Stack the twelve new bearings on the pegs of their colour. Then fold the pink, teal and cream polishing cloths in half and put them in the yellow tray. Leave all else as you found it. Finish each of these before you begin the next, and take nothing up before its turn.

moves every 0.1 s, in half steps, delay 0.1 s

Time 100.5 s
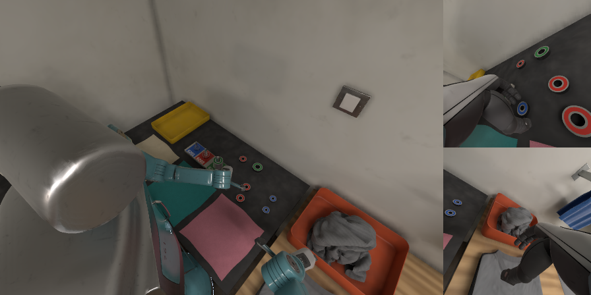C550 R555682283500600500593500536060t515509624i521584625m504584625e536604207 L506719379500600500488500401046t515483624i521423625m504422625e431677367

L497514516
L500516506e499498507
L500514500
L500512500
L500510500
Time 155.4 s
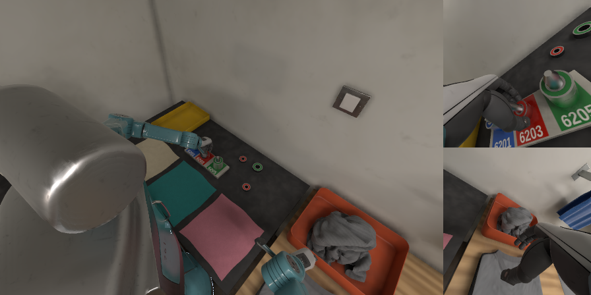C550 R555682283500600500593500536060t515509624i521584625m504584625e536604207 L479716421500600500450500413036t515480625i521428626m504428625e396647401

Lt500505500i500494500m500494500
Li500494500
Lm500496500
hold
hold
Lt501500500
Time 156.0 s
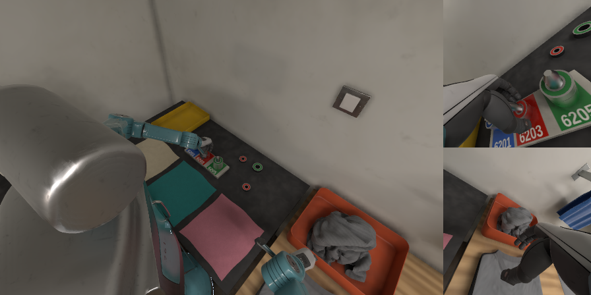C550 R555682283500600500593500536060t515509624i521584625m504584625e536604207 L479716421500600500450500413048t515485625i521422626m504421625e396647401

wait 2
L500488500
L498472499e498476514
L498446499
L501426498
L508418494
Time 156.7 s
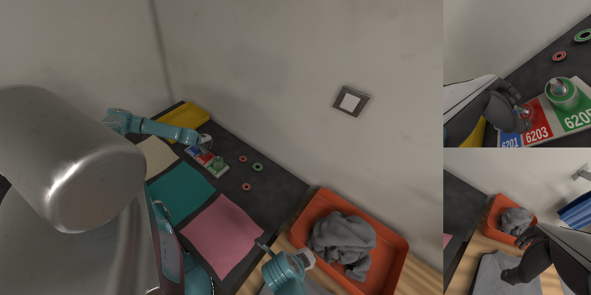C550 R555682283500600500593500536060t515509624i521584625m504584625e536604207 L479707421500600501450501413048t515485625i521422626m504421625e395642403

L519422484t500502500i500498500m500498500
L536442470498508499500t500503500i500497500m500497500
L551466456500518500500
L560486449499520502500
L564496444499520502500
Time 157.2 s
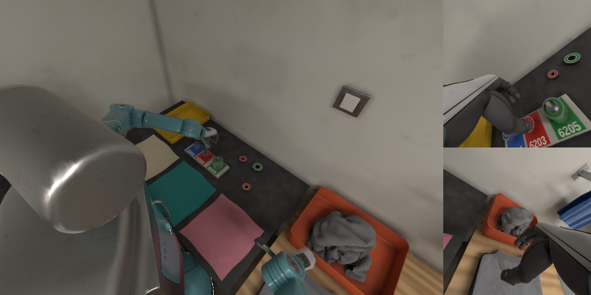C550 R555682283500600500593500536060t515509624i521584625m504584625e536604207 L487692413500600500443500418053t515487625i521419626m504419625e399639406

L565502443500518500500
L565502443501518498500
L565502443498518499500
L565502443498518499500
L567502444500518500500
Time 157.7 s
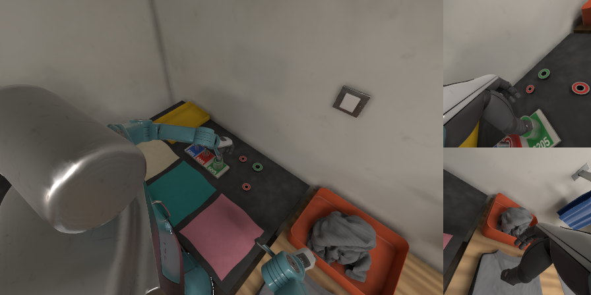C550 R555682283500600500593500536060t515509624i521584625m504584625e536604207 L505692398500600500430500428054t515487625i521419626m504419625e415653401

L565502443500520500500
L565502443501520498500e564516478
L564504444501518498500
L561510447498520499500
L556522450498520499500
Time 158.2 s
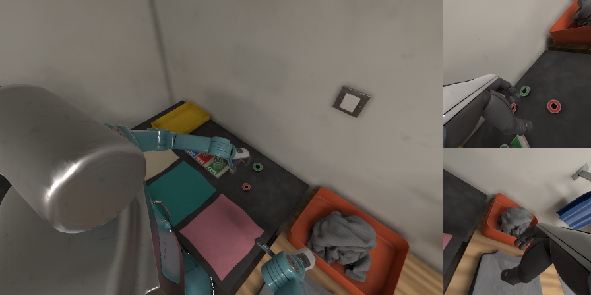C550 R555682283500600500593500536060t515509624i521584625m504584625e536604207 L522693383500600501419500441054t515487625i521419626m504419625e433659394

L544546461500514500500
L528568474
L513580488
L503582497
L499564502
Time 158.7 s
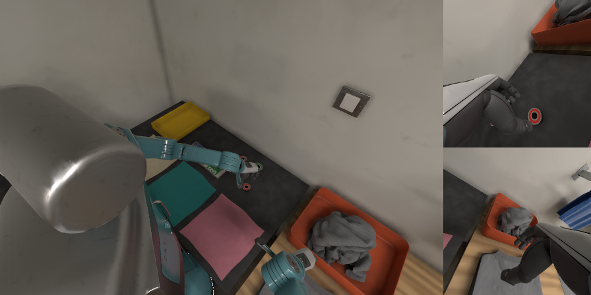C550 R555682283500600500593500536060t515509624i521584625m504584625e536604207 L530709375499600500414499448054t515487625i521419626m504419625e440664386

L500540500
L500516500
hold
hold
hold
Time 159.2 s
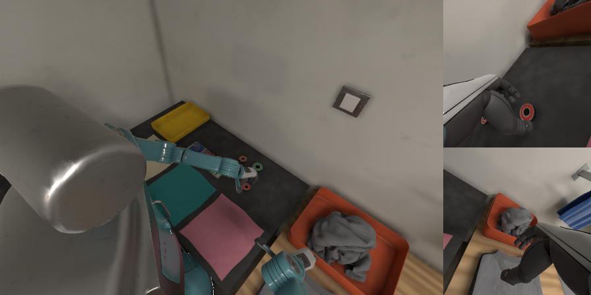C550 R555682283500600500593500536060t515509624i521584625m504584625e536604207 L530716375500600500414500448054t515487625i521419626m504419625e439667384

L500500500
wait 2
L500506500
L502512501
L500518500
L500522500
L500522500
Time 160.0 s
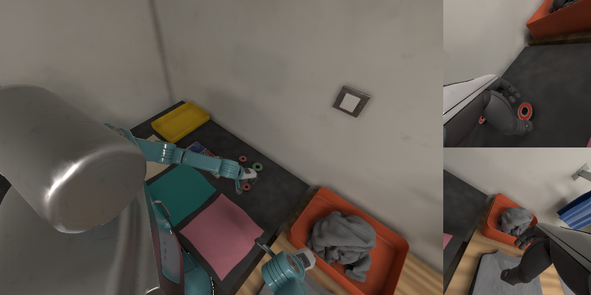C550 R555682283500600500593500536060t515509624i521584625m504584625e536604207 L530719375500600500414500448054t515487625i521419626m504419625e439667383

L501516498e500498500
L501512498
L500508500
L500506500
hold
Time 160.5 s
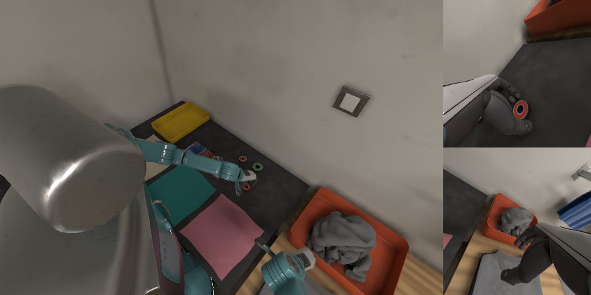C550 R555682283500600500593500536060t515509624i521584625m504584625e536604207 L530723375500600500414500448054t515487625i521419626m504419625e439668383

hold
Lt500497500i500503500m500503500
Lt500491500i500508500m500509500
Lt500487500i500512500m500512500
Lt500489500i500513500m500512500
Lt500492500i500508500m500504500
Lt500496499i499502499m501500499
